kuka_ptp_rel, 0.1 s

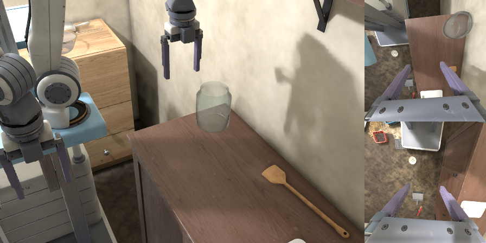R joints -45 15 108 0 58 45, 550 86 283, 0 0 -100, 0 100 0, 80. L joints 78 2 115 0 63 -78, 348 500 329, 0 0 -100, 0 100 0, 80. Torso joints 744. Camera 1107 104 825, -70 36 -62, 46 89 0

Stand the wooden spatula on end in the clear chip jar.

R: PTP_REL {A1 0.00, A2 -0.09, A3 -0.10, A4 0.00, A5 0.18, A6 0.00}
L: PTP_REL {A1 0.01, A2 -0.07, A3 -0.12, A4 0.00, A5 0.18, A6 -0.01}
SET_torso({t1 -9.1})
